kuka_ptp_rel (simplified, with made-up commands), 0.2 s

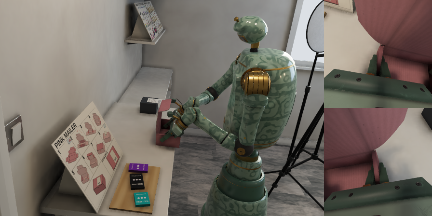R joints 39 22 -70 108 27 -98 97, 475 -58 827, 68 3 -73, 9 -100 4, 9. L joints 1 -2 -20 119 7 -89 47, 460 141 841, 67 4 -74, 7 -100 1, 9. Torso joints 337. Base. Camera 269 1468 1551, 14 -92 -37, -98 -18 7

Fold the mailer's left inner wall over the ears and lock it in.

R: GRIP(4.8)
L: PTP_REL {A1 -0.05, A2 0.21, A3 -0.12, A4 -0.22, A5 -0.35, A6 0.33, A7 0.02}
L: GRIP(8.8)
